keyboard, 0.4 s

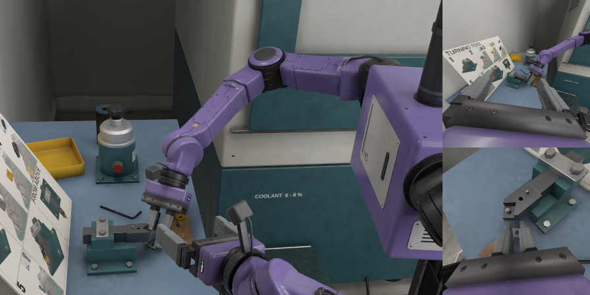R -90 823 1014, -24 74 -63, -93 0 36, 18. L -4 569 729, -53 18 83, 85 18 51, 94. Camera 842, 4 50 87, 100 -7 0

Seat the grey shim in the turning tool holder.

R> d5 r10 w5 e1 x2
